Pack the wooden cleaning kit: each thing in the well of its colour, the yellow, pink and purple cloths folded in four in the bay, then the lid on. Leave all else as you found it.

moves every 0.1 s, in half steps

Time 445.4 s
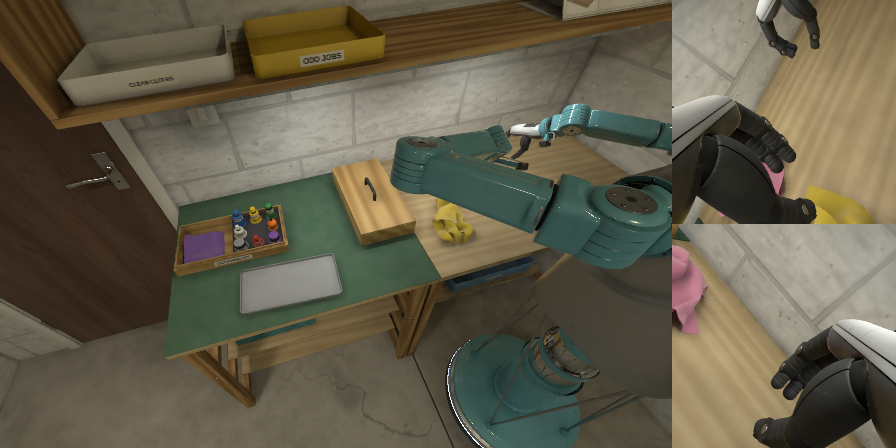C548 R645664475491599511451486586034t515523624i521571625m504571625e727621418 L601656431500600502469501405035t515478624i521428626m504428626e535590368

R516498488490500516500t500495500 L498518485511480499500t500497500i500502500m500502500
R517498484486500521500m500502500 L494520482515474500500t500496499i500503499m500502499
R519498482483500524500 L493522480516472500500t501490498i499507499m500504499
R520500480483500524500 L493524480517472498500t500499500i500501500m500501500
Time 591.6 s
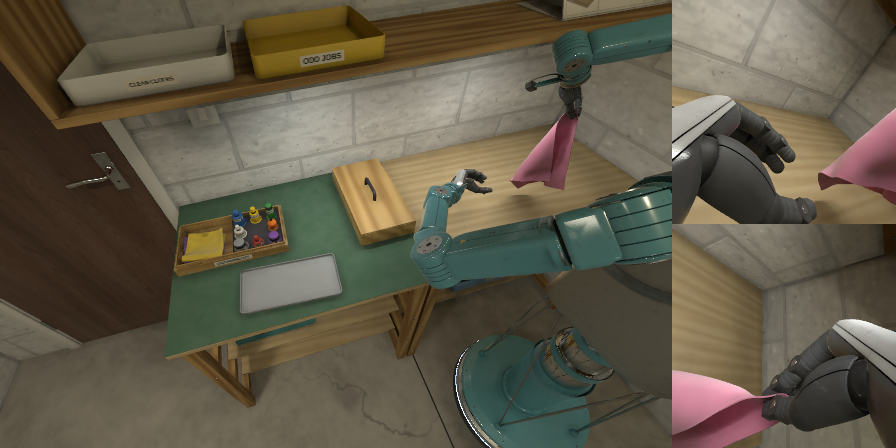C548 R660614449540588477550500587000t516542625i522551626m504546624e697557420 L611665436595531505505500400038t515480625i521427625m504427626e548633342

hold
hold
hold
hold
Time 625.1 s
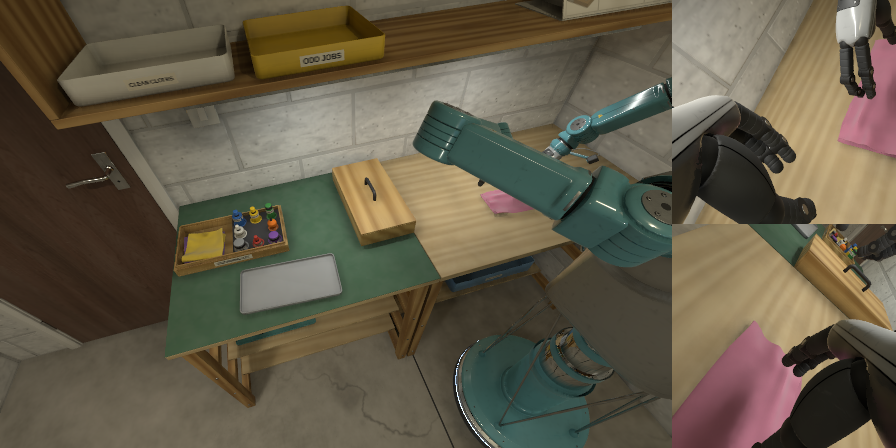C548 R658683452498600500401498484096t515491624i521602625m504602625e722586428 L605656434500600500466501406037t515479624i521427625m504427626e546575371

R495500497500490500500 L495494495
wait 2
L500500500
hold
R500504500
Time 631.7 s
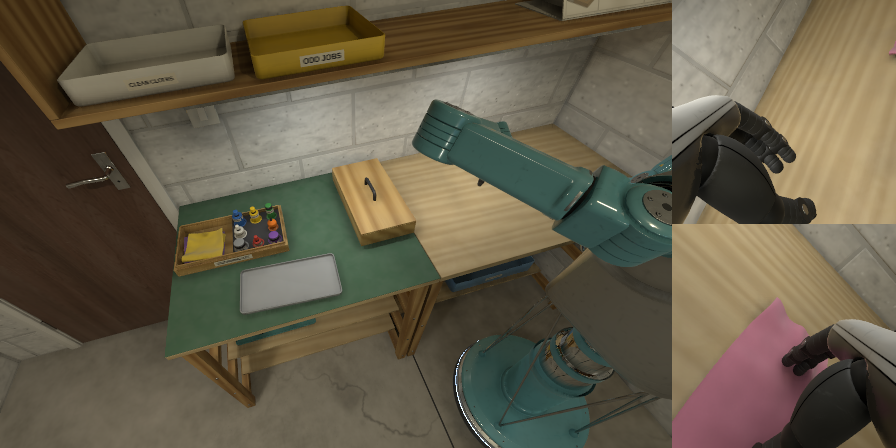C548 R697696432500600501477499597091t515497624i521602625m504603625e755598417 L605655434500600500466501406037t515479624i521427625m504427626e545574370

hold
hold
Rt500499500m500499500
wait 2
Rm501499500
hold
Rt501500500
Rm500500501
R499504498
R499504496
R501504496
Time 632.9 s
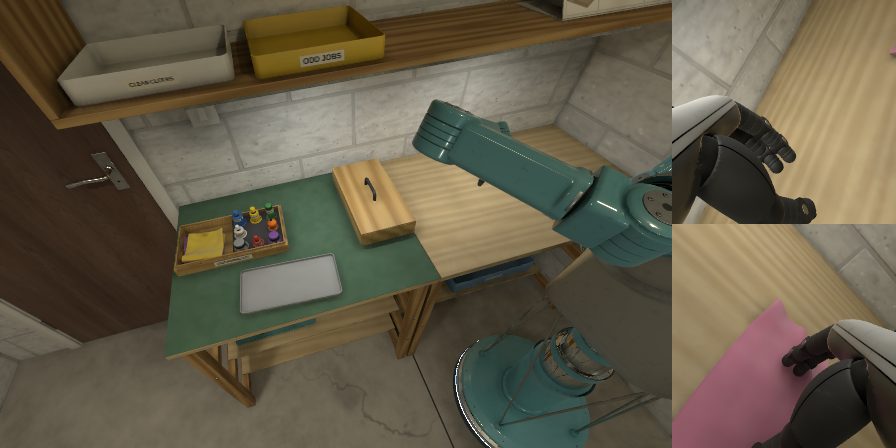C548 R697696432500600502477499597091t516497624i521602625m504603626e755599417 L605655434500600500466501406037t515479624i521427625m504427626e545574370

R501504496
hold
R499504498
Rm500498500
hold
R500500500500500500500t499506502i500495500m500497500
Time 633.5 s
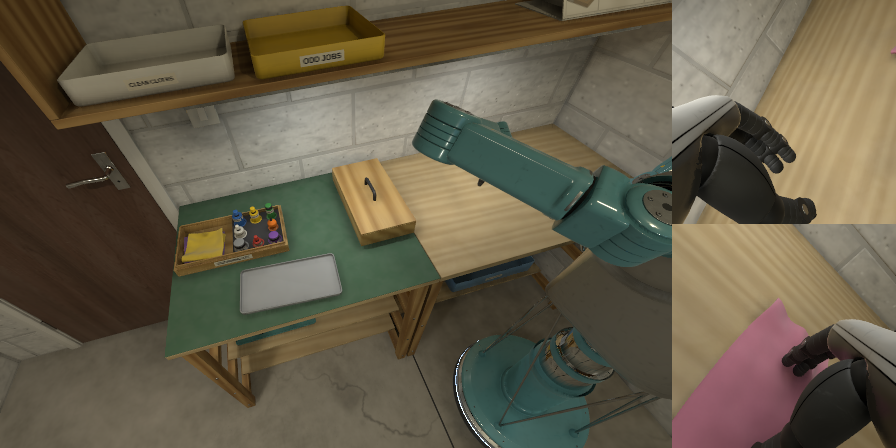C548 R697696431500600501477499597090t516497624i521602625m504602625e755599417 L605655434500600500466501406037t515479624i521427625m504427626e545574370

R499496498502500501500t499510501i500490500m500492500
R499492496504498501500t499511500i500488500m500489500e513508489
R500484494508498502500t500506499i500489500m500489500e523508483
R500476492510498503500t500505499i500488500m500488500e523506483
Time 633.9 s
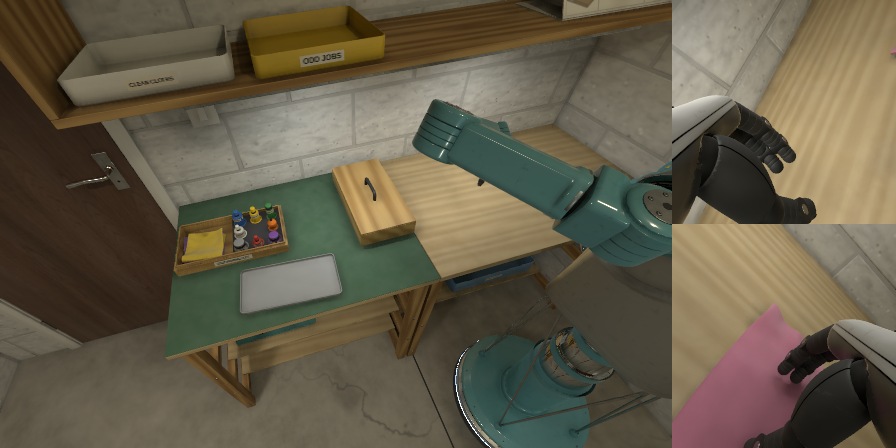C548 R697693430499600505477495597067t515507625i521587626m504590626e758600415 L605655434500600500466501406037t515479624i521427625m504427626e545574370

R502474492510498503500t500509499i500488500m500488500e523504483
R503478488510498503500t500510500i500489500m500488500e524510480
R503480480514498504500t500509500i500495500m500495500e526520474
R508484471519500505500t500503500i500497500m500494500e527530468
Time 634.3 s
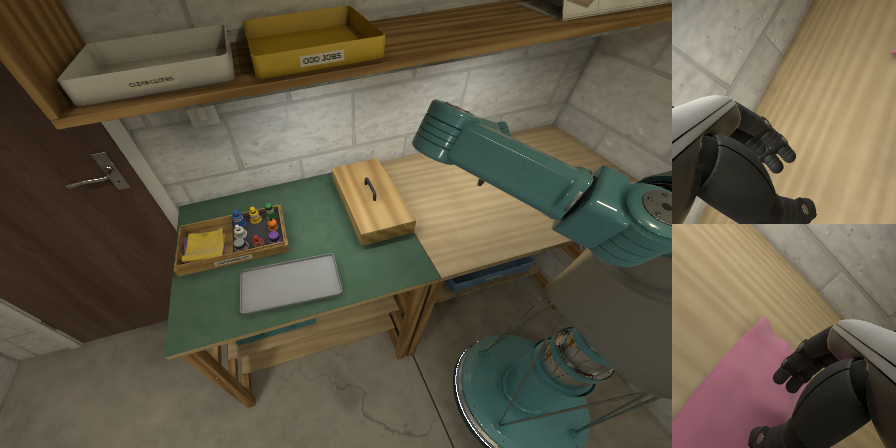C548 R698688427497599515476485596045t515517625i521576626m504579626e763602410 L605655434500600500466501406037t515479624i521427625m504427626e545574370

R510492461523500506500t500499500m500499500e526540464
R512498456527498507500t500507499i500492499m500495499e521546460
R512500454527498507500t500501500i500499500m500498500e515548460
R513500452527500507500i500501500m500499500e513548460
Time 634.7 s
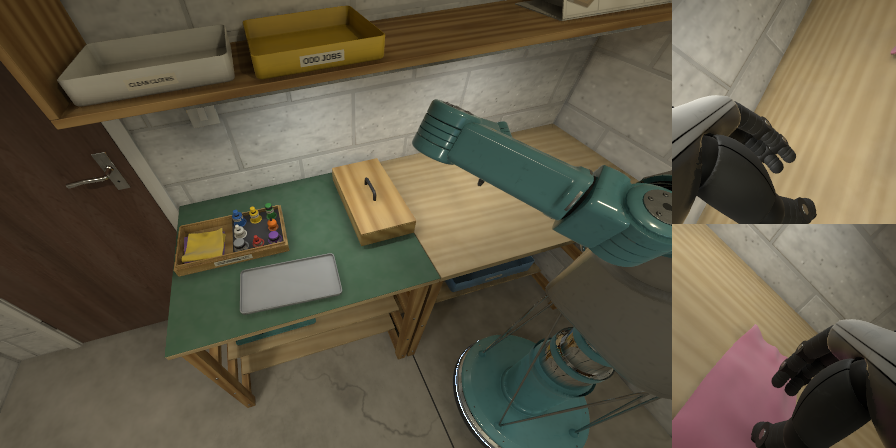C548 R700687418491594533476466591038t515520624i521572625m504575625e768611402 L605655434500600500466501406037t515479624i521427625m504427626e545574370

R511500451527500507500e509550459
R510502453529498508500t500499500e507548458
R509506457530498506500e503546459
R511510459528500505500e496546460
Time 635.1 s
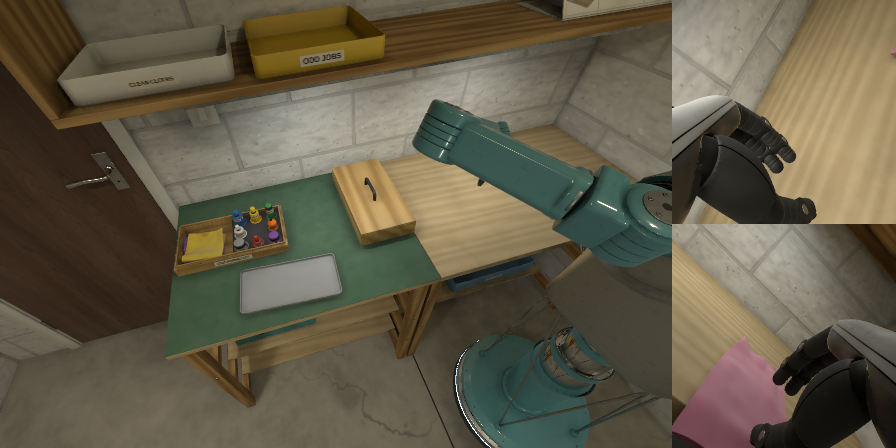C548 R703687409487584552478446581041t515519624i521575625m504575625e770621393 L605655434500600500466501406037t515479624i521427625m504427626e545574370

R510514463527500507500e494546461
R506516469527500507500e492546461
R508518471527500507500e490544460
R508518471527500507500e486542459
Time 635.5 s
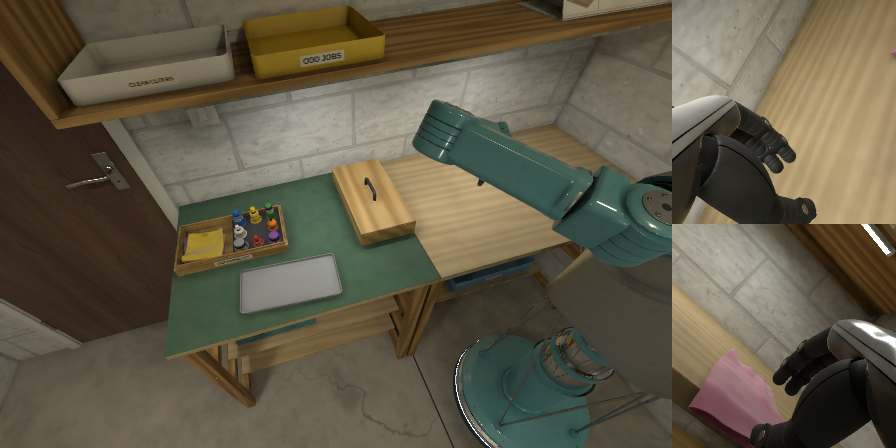C548 R704690403482571568482430569041t515519624i521575625m504575625e768631385 L605655434500600500466501406037t515479624i521427625m504427626e545574370

R506520470527500507500e485540457
R507522475527500507500e481540456
R505526481525500507500e480538459
R501528488523500506500e477534461
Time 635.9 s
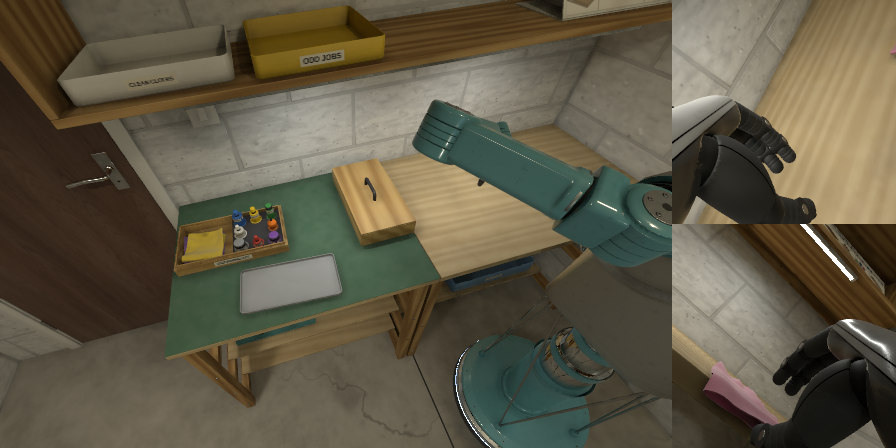C548 R705695398478555581486417553041t515519624i521575625m504575625e765639376 L605655434500600500466501406037t515479624i521427625m504427626e545574370

R500528494522500504500e477532463
R501528496518500503500e478528467
R501520498512500503500e484520475
R500510500506500502500e490510483
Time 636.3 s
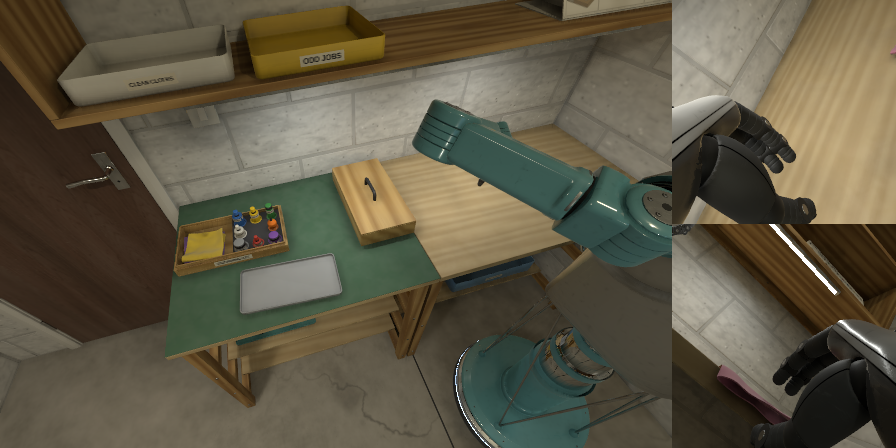C548 R705699398477545587488410543041t515519624i521575625m504575625e760645368 L605655434500600500466501406037t515479624i521427625m504427626e545574370

R500504500502500501500
R500502500
hold
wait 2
R498500506
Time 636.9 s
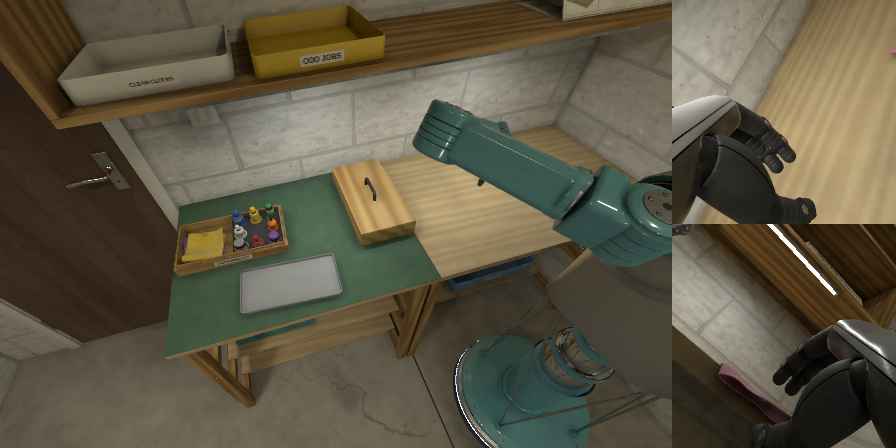C548 R705699398477544587488410543041t515519624i521575625m504575625e760646367 L605655434500600500466500406037t515479624i521427625m504427626e545574370

R497500512502500501500e501500496
R497502518e502502494
R496502522502500501500e501502496
R496502524t500504500i500497500m500498500e499502498
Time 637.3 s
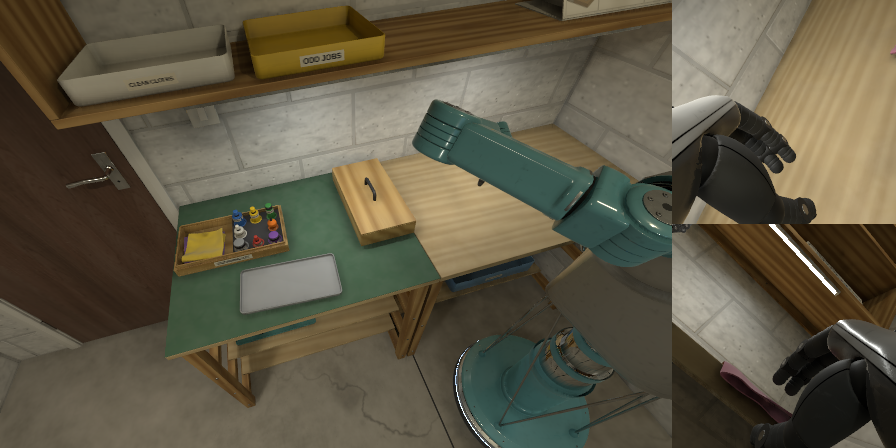C548 R705700402477543587489410541041t515519624i521575625m504575625e760646367 L605655434500600500466500406037t515479624i521427625m504427626e545574370

R494502523502500501500t500501500i500498500e498502499
R494500521t500504500i500497500e498502499
R494500521t500502500i500497500m500497500
R497496518i500498500m500499500
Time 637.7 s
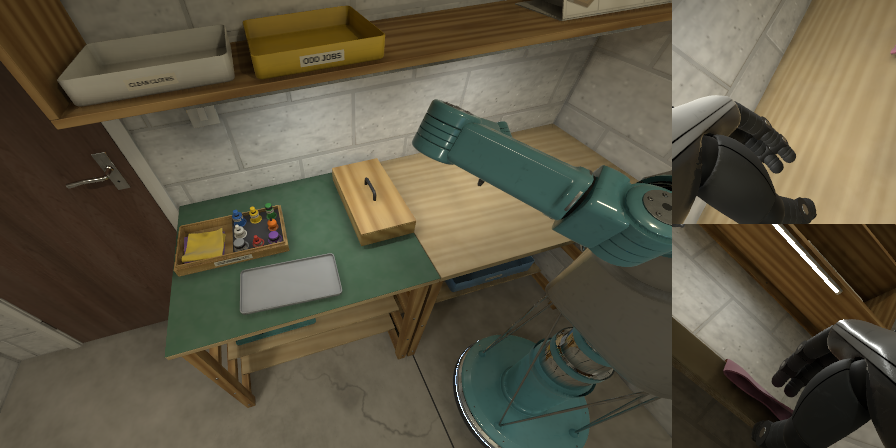C548 R703700406477542588489409541035t515522624i521572625m504573625e760646367 L605655434500600500466501406037t515479624i521427625m504427626e545574370

R497492512t500508498i500494499m500496499
R498490506t500504500i500496500m500495500
R500488500t500503500i500496500
R502490499t500498500i500501500m500501500
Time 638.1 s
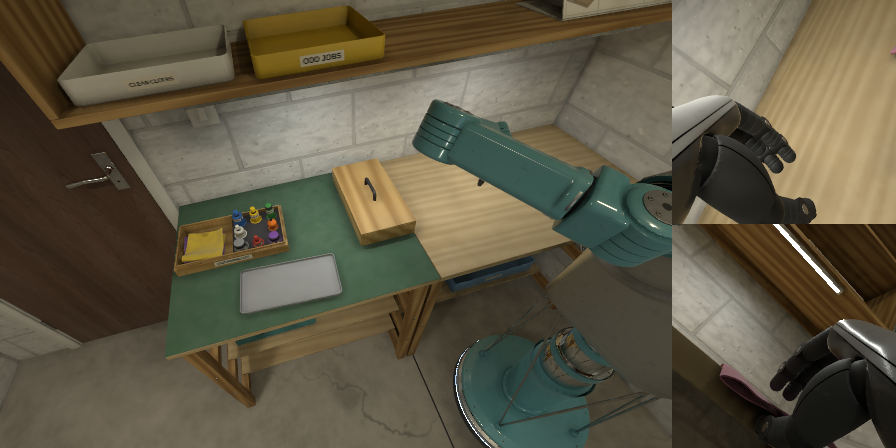C548 R703698408477542588489409541026t515527624i521567625m504568625e761645368 L605655434500600500466500406037t515479624i521427625m504427626e545574370

R501492496t500508499i500495499m500498499
R501494498t500500501i500499500m500498500
Rt500503500i500498500m500498500
R500498500t501510497i499493498m500495499
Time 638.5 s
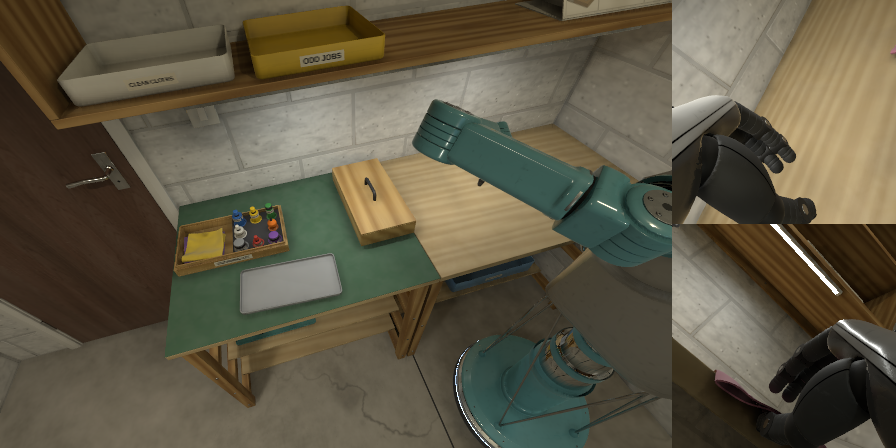C548 R703697408477542588489409541022t515529624i521565625m504566625e762644368 L605655434500600500466500406037t515479624i521427625m504427626e545574370

Rt500499500i500501500m500499500
hold
Rm500502501
Ri500502501
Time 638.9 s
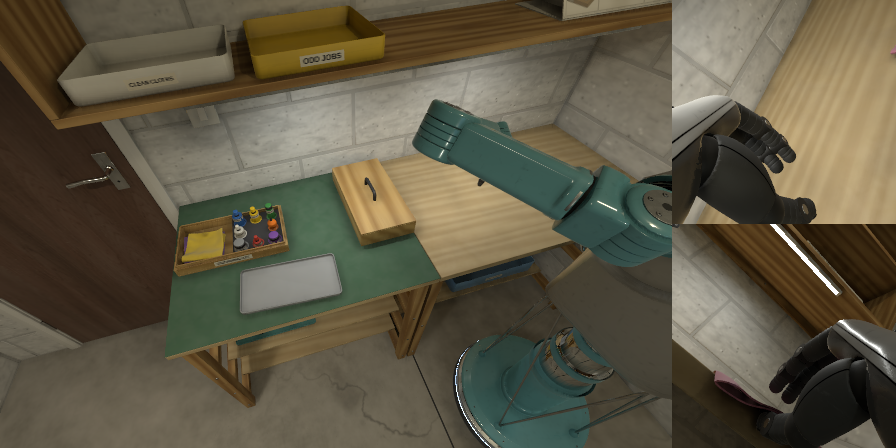C548 R703696408477542588489409541022t515529624i521565625m504565625e762644368 L605655434500600500466500406037t515479624i521427625m504427626e545574370

hold
Rt500503500i500499500m500497500
Rt500505500i500495500m500495500
R501502498i500495500m500495500
R501504498t500504500i500495500m500495500
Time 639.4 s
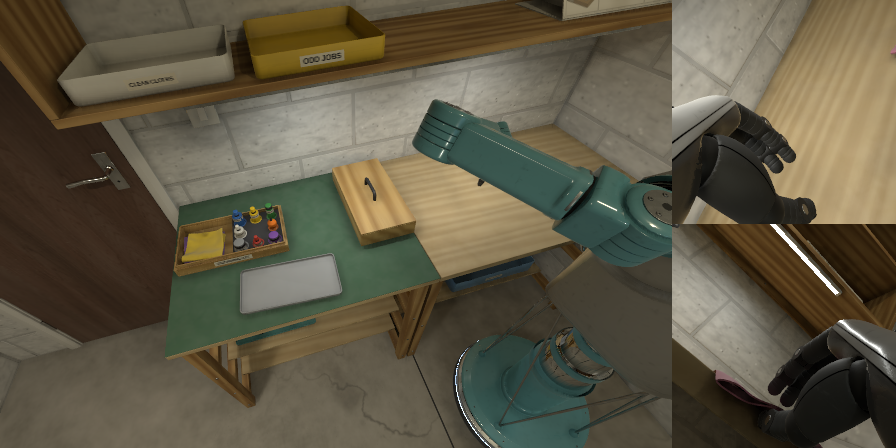C548 R703697407477542588489409541014t515532624i521562625m504561625e762644368 L605655434500600500466500406037t515479624i521427625m504427626e545574370

R499504496t500501500i500499500m500499500
R499504496t500508498i500494498m500497499
Rt500501500i500499500m500499500
R501502498t500506498i500495499m500497499
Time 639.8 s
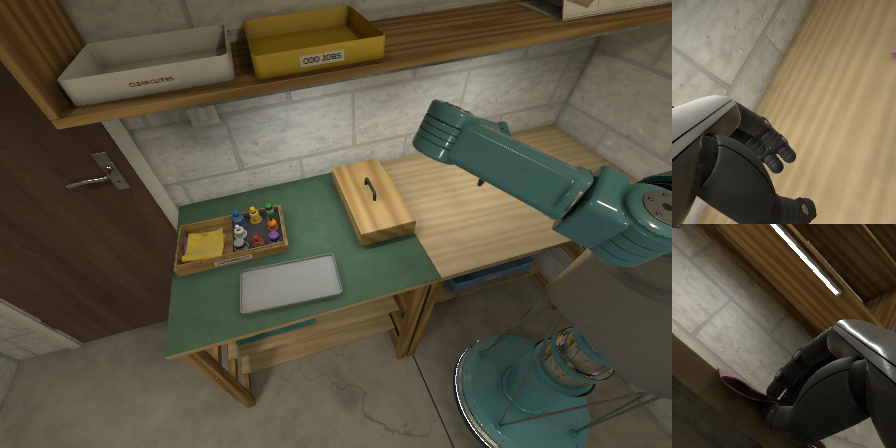C548 R703697407477542588489409541007t515537623i521558625m504558625e761645368 L605655434500600500466500406037t515479624i521427625m504427626e545574370

Rt500498501i500501501m500499500
Rt500501501i500497500m500496500
Ri500497501
Rt500503500i500496500m500496500
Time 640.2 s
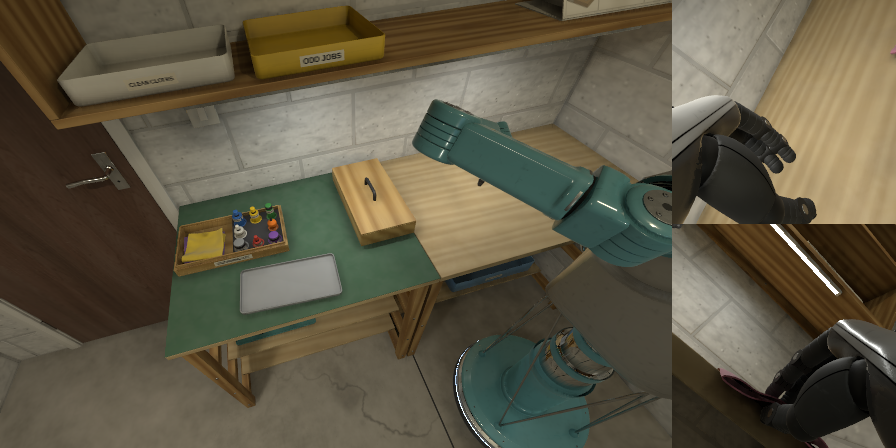C548 R703697407477542588489409541003t515537624i521555626m504555625e761645367 L605655434500600500466500406037t515479624i521427625m504427626e545574370

Rt500505500i500495500m500496500
Ri500494499m500496500
Rt500505500m500495500
Ri500493498m500494499
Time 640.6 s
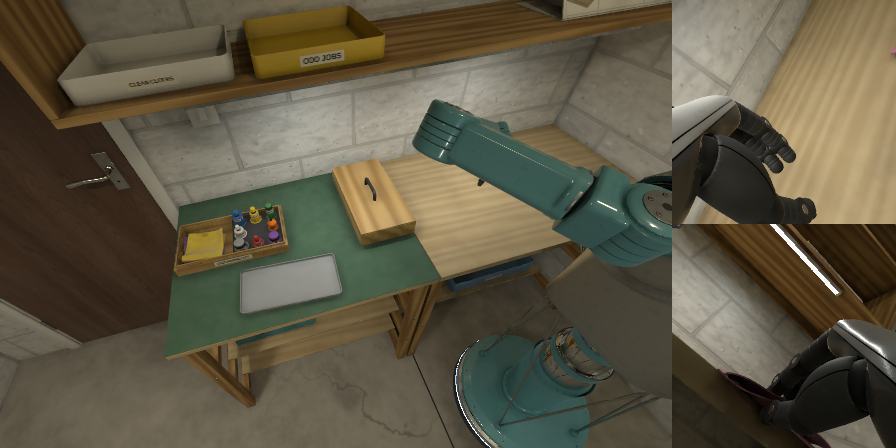C548 R703697407477542588489409541000t515537626i522553626m504553627e761645367 L605655434500600500466500406037t515479624i521427625m504427626e545574370

Rt500504499i500495499m500495499
Rt501514495i499492497m500495497
Rt502524491i498487494m500492495
Rt503530487i497483492m501490494
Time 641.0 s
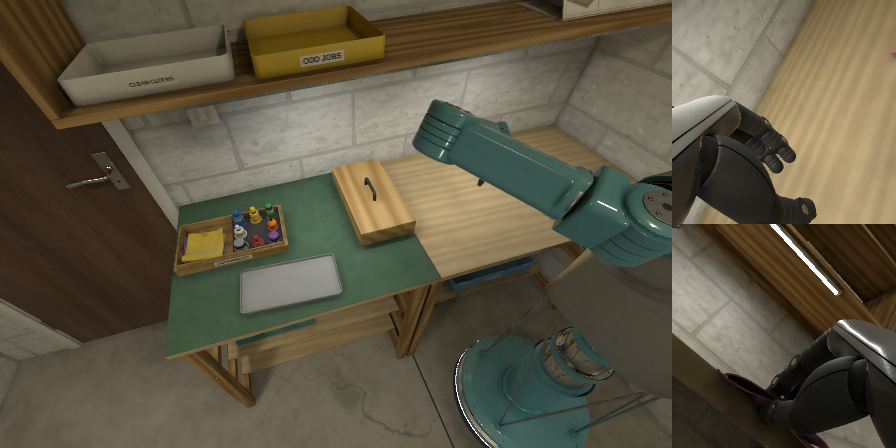C548 R703697407477542588489409541000t516538625i522551626m503552626e761645367 L605655434500600500466501406037t515479624i521427625m504427626e545574370

hold
Rt502529488
R500502500
hold
Rm500490495
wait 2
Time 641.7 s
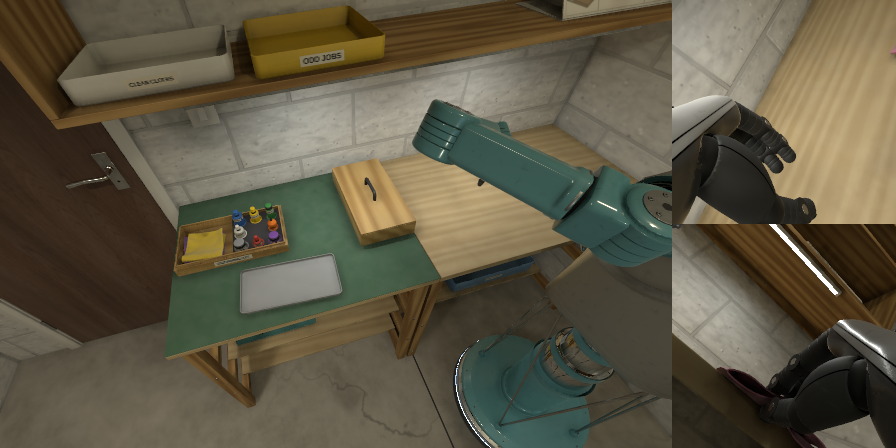C548 R703697407477542588489409540000t516539625i523551626m504552626e761645367 L605655434500600500466501406037t515479624i521427625m504427626e545574370

R500500500498502501500
R500498500
R500496500496500499500
R499492502
